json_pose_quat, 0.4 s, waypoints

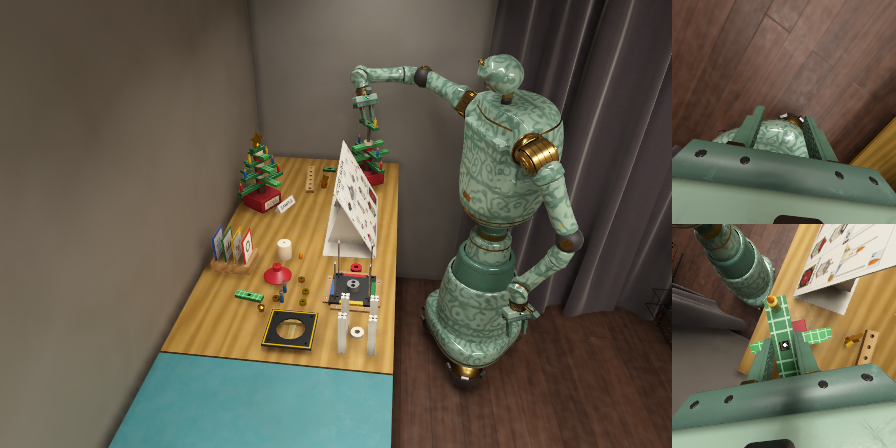R 410 -505 1087, -11 45 -89, 97 26 1, 28. L 24 339 496, -5 19 -98, 100 2 -5, 54. Base. Camera 1051 1497 1954, -19 -80 -56, -97 23 0
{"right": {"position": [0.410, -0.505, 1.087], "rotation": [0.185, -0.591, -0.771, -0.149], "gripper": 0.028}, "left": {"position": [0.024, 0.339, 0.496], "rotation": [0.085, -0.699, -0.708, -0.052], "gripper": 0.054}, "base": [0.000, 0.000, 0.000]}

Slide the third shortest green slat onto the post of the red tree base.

{"right": {"position": [0.410, -0.506, 1.059], "rotation": [0.184, -0.591, -0.771, -0.149], "gripper": 0.000}}
